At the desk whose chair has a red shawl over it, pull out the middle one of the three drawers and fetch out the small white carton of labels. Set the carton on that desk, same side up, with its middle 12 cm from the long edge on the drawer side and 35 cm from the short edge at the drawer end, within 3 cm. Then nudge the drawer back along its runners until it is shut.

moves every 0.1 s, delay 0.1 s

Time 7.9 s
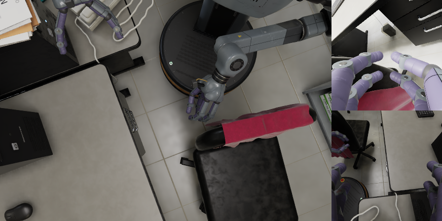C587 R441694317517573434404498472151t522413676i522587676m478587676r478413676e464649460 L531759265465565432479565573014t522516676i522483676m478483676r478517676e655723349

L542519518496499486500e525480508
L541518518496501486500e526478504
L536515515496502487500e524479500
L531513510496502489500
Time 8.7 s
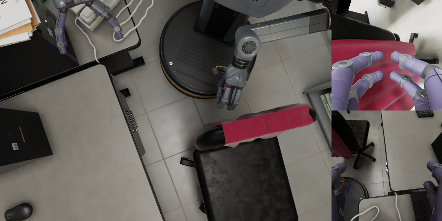C587 R441694317517573434404498472151t522413676i522587676m478587676r478413676e464649460 L560771275483565426504576565014t522516676i522483676m478483676r478517676e672708349

R500500500 L525505473498502495500
L519503471e511489480
L513501475500500499500
L508500481
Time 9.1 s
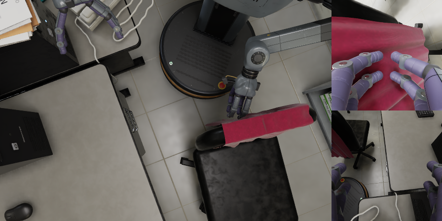C587 R441694317517573434404498472151t522413676i522587676m478587676r478413676e465649461 L571773263485564425511577563014t522516676i522483676m478483676r478517676e679701340

L506499485
L506499484
L507500479m500492502
L509502476m500486505
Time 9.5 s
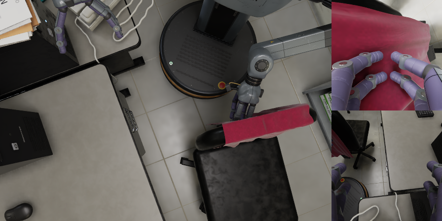C587 R441694318517573434404498472151t522413676i522587676m478587676r478413676e465649461 L573772258486564424512577563014t522516676i522483676m478497671r478517676e680701338

L510503473m500478508
L510505471m500471511
L507505474m500465512
R501500497 Lm500462512
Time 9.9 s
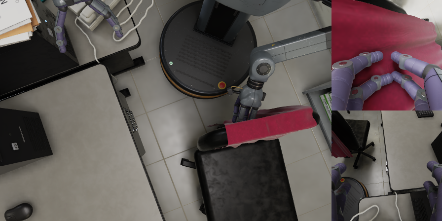C587 R441694318518573434404498472151t522413676i522587676m478587676r478413676e464649461 L576772254487563423511578562014t522516676i522483676m478503668r478518676e680700337

Lm500463510
R500500500 Lm500465508
Lm500466507
Lm500466505
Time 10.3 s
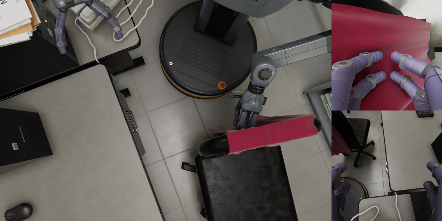C587 R441694317517573434404497472151t522413676i522587676m478587676r478413676e465649461 L576774252487564424511577563014t522516676i522483676m478489676r478517676e681700336

Lt500501500m500466505
L496497495500502500500t500507500i500493500m500459502r500507500
R500500499 L488496501500503500500m500457502e497504496
L477497508500505499500m500460500r500506500e492512498
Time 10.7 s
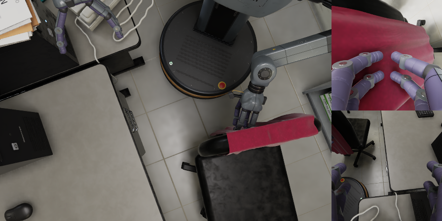C587 R441694317517573434404497472151t522413676i522587676m478587676r478413676e465649461 L575774253486564424511577563020t522520676i522481676m478479677r478520676e680701337

L466500516500507499500m500467500e486519503
L459503521499509500500m500479500e483521505
L456505524499510500500m500507500e481522505
L455508522499512500500m500526500
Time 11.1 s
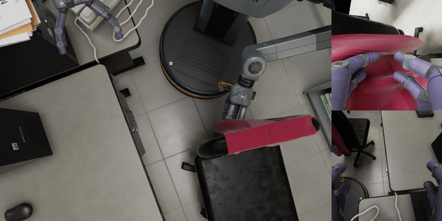C587 R441694317517573434404498472151t522413676i522587676m478587676r478413676e465649460 L559774260479563425518578560028t522523676i522477676m478444677r478524676e672710339

L454511517499513501500m500529499
L453513513500513501500m500521498
L452514510499514500500m500511498
L453515508499515500500m500505499e477518488
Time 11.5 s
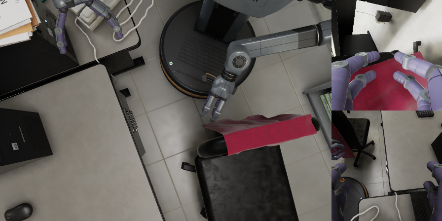C587 R441694317517573434404497472151t522413676i522587676m478587676r478413676e465649461 L538779267465562429529579554028t522523676i522477676m478473676r478524676e661720338

L453515508499515501500e478516485
L453515507499514501500e476516486
L453516507499514501500e474515486
L453516507499515500500
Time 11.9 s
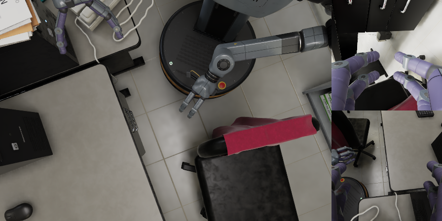C587 R441694317517573434404497472151t522413676i522587676m478587676r478413676e465649461 L517786270451560436539580545028t522523676i522477676m478476676r478524676e650728332

L453516507499515500500
L453516506499514501500
L453517505499514500500
L454519502500513500500e468509479
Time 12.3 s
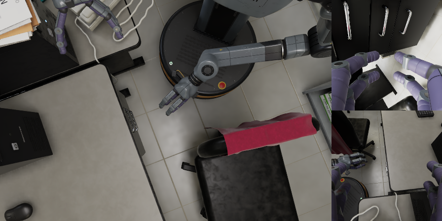C587 R441694317517573434404497472151t522413676i522587676m478587676r478413676e465649461 L498792273440558445547581535028t522523676i522477676m478476676r478524676e640732328

L456521497500512500500e466507478
L460522492500510500500e465505481
L464522490500508500500e465504484
L471520490500506500500e470502487
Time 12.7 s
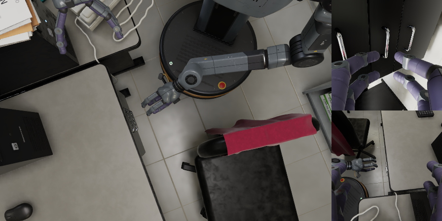C587 R441694317517573434404497472151t522413676i522587676m478587676r478413676e465649461 L476803271431558456553582524028t522523676i522477676m478476676r478524676e620736318

L480515491500504500500
L489509494
hold
hold
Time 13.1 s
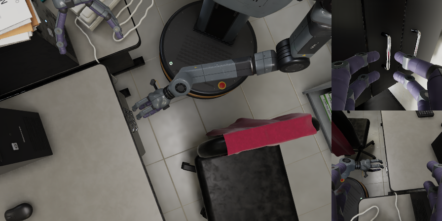C587 R441694317517573434404498472151t522413676i522587676m478587676r478413676e465649461 L468808268429557459554582521028t522523676i522477676m478476676r478524676e613737316

hold
hold
hold
hold
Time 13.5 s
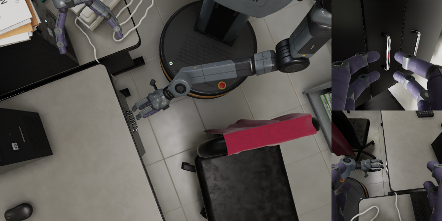C587 R441694317517573434404498472151t522413676i522587676m478587676r478413676e465649461 L468808268429557459554582521028t522523676i522477676m478476676r478524676e614736316

hold
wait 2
L493507496
L487513492
L483516491
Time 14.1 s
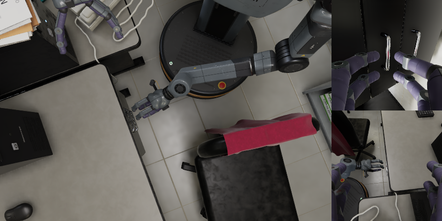C587 R441694317517573434404497472151t522413676i522587676m478587676r478413676e465649461 L466810267429557459554582521028t522523676i522477676m478476676r478524676e609737316

L482517491t500496500i500505500m500504500r500496500
L484514491r500495500
L487511492t500496500i500505500m500505500r500495500
L488510492t500496500i500506500m500505500r500495500
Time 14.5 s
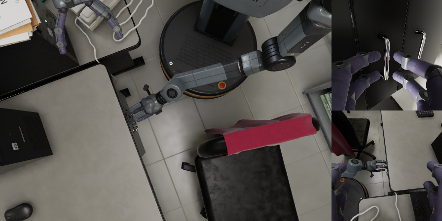C587 R441694317517573434404498472151t522413676i522587676m478587676r478413676e465649461 L458817262429557459554582521021t522520676i522480676m478480676r478520676e597736318

L489509494t500496500i500505500m500505500r500495500
L492507497t500496500i500506500m500505500r500495500
L496504498t500496500i500506500m500505500r500495500
L498502498t500496500i500506500m500505500r500495500
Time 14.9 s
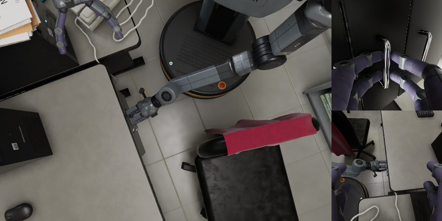C587 R441694317517573434404498472151t522413676i522587676m478587676r478413676e465649461 L454820260429557459554582521011t522516676i522485676m478484676r478516676e591736319

Lt500496500i500506500m500505500r500495500
L499500499t500496500i500506500m500505500r500494500
Lt500496500m500505500r500494500
L500500500t500496501m500505500
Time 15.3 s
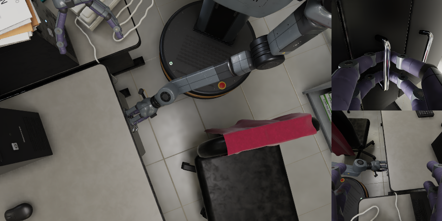C587 R441694317517573434404498472151t522413676i522587676m478587676r478413676e465649461 L454821260429557459554582521000t522511676i522492676m478489676r478510676e590735318

L502500501t500499500i500503499m500501499r500498499
L506500503t500497498i500507497m500505497r500494497
L512500505t500498498m500505497
L520500507
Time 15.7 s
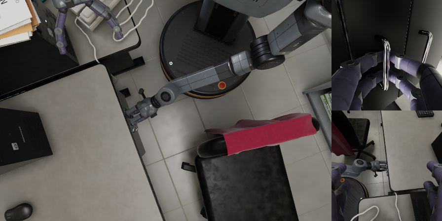C587 R441694317517573434404498472151t522413676i522587676m478587676r478413676e465649461 L454821260429557459554582521000t522510676i522493677m478489677r478508677e591736319

L529500511500500500500
L540500515t500488494i500525487m500526487r500479489e544505505
L546500517t500477487i500540474m500541475r500464477
L549500518t500474484i500544469m500545470r500460472
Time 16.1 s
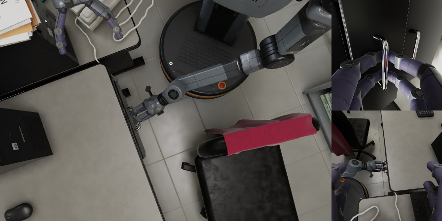C587 R441694317518573434404498472151t522413676i522587676m478587676r478413676e465649461 L466821265429558460554581521000t522506674i522494677m478489677r478507676e608738321

L551499520t500475484i500539471m500541471r500459469
L550498520i500543468m500541471r500457469
L550498520e546493521
L549497519m500543470r500460471e544490522
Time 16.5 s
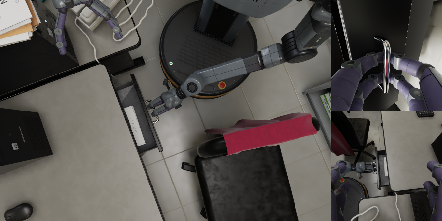C587 R441694317518573434404498472151t522413676i522587676m478587676r478413676e465649461 L487822273429558460554581522000t522506674i522495676m478493675r478503674e628736328

L550497519e541488527
L550497519e539486530
L550498519e538484528
L550498519m500543469r500460471e540481512
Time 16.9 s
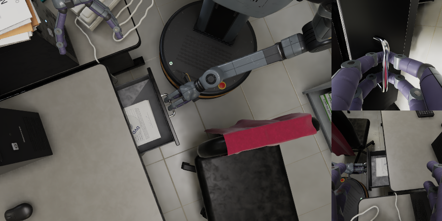C587 R441694317518573434404498472151t522413676i522587676m478587676r478413676e465649461 L505822280429558460554581522000t522506674i522494676m478492676r478504674e640732336

L550498519
L550498519t500475485i500541471m500541472r500463474
L549498519t500481489i500534478m500532480r500471481
L547498518t500488493i500525485m500522487r500480488
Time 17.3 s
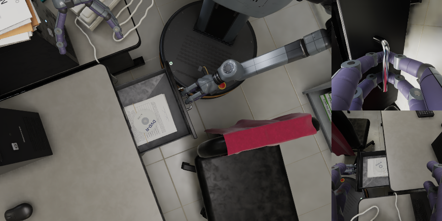C587 R441694317518573434404498472151t522413676i522587676m478587676r478413676e465649461 L526822288429558460554581522000t522506674i522494676m478494675r478503674e658723335

L543498517t500494496i500516491m500510493r500490493
L536498514t500500499i500506496m500500498r500500498
L530498512t500503500i500502498m500496500r500504500
L524498510i500501499m500495501r500504501
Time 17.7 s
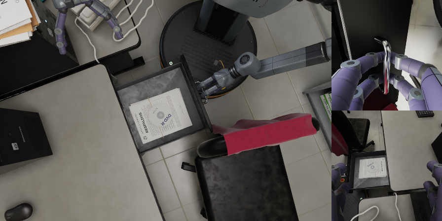C587 R441694317517573434404498472151t522413676i522587676m478587676r478413676e465649461 L544821295429558460554582521000t522509674i522494676m478496674r478504674e671711325

L520499508m500497500r500502500
L517500507t500495497i500510495m500511494r500492495
L516500507t500489494i500520489m500521489r500482490
L513500506t500495497i500514492m500516492r500489494
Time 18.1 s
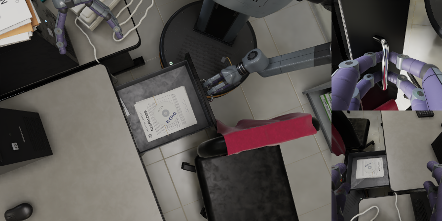C587 R441694317517573434404498472151t522413676i522587676m478587676r478413676e465649461 L550821298429557460553582521000t522508673i522490677m478485677r478508674e673709324

L513500506t500508502i500498497m500502497r500504500
Lt500516504i500487499m500493499r500515502
Lt500516504i500488499m500493499r500516502
Lt500509502i500493498m500496499
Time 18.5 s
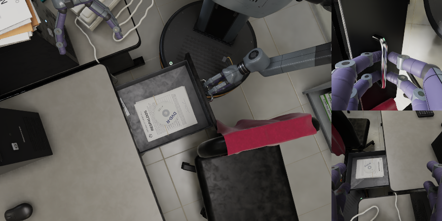C587 R441694317518573434404498472151t522413676i522587676m478587676r478413676e464649460 L552821298429557459554582521013t522514674i522482678m478480677r478511674e674708324

Li500499498m500500499r500505501
Li500502498m500501499r500501500
L500500500i500504498m500503499r500499500
Lt500499500i500505499m500503499
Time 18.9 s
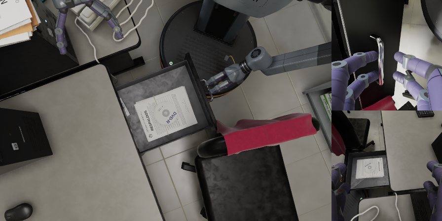C587 R441694317518573434404498472151t522413676i522587676m478587676r478413676e464649460 L554821300429557459554582521030t522523676i522474676m478475676r478523676e675707324

Li500506499m500504499
Li500506499m500504499
L504497502i500507499m500505499
L511492506
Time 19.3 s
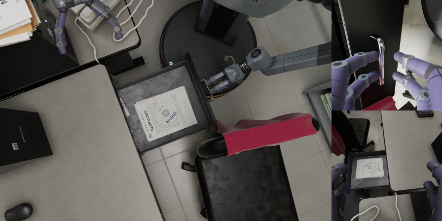C587 R441694317517573434404498472151t522413676i522587676m478587676r478413676e465649461 L554820300429557459554582521027t522522676i522476676m478478675r478522676e675706324

L514484508t500508500i500497499m500494500r500507500
L512475507499501499500i500493500m500491501
L502466502497503498500t500506500i500491501e515479502
L491459496495504497500r500503500
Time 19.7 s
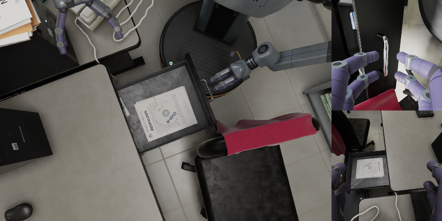C587 R441694317517573434404498472151t522413676i522587676m478587676r478413676e465649461 L559812303429558460555581520035t522529676i522475675m478474676r478528676e680700323

L481458492493506496500m500498500
L473463489491508495500
L468472488489510495500e495508504
L466482488488511495500e490516500
